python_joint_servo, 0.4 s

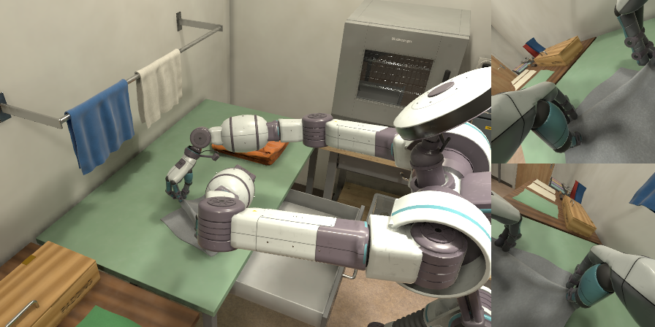R joints 97 27 -78 55 101 -55 -45, 932 -107 883, 2 2 -100, 45 89 3, 0, tips 22 45 154, 31 65 156, 7 64 154. L joints 111 13 -112 88 61 -96 139, 745 -7 840, 1 2 -100, -52 -86 -2, 28, tips 22 -34 153, 30 -82 155, 6 -82 155. Torso joints 469. Base. Camera 171 953 1938, 34 -75 -57, -91 -42 1
right.servo_j([1.695, 0.468, -1.356, 0.962, 1.769, -0.958, -0.792])
right.gripper.move(0.000)
right.move_thumb(0.022, 0.045, 0.154)
right.move_index(0.031, 0.065, 0.156)
right.move_middle(0.007, 0.064, 0.154)
left.servo_j([1.934, 0.231, -1.951, 1.544, 1.071, -1.674, 2.430])
left.gripper.move(0.028)
left.move_thumb(0.022, -0.034, 0.153)
left.move_index(0.030, -0.082, 0.155)
left.move_middle(0.006, -0.082, 0.155)
torso.move(0.469)
base.move(0.000, 0.000, 0.000)

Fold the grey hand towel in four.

right.move_thumb(0.026, 0.080, 0.140)
right.move_index(0.028, 0.041, 0.145)
right.move_middle(0.007, 0.054, 0.149)
left.servo_j([1.945, 0.236, -1.940, 1.554, 1.078, -1.688, 2.424])
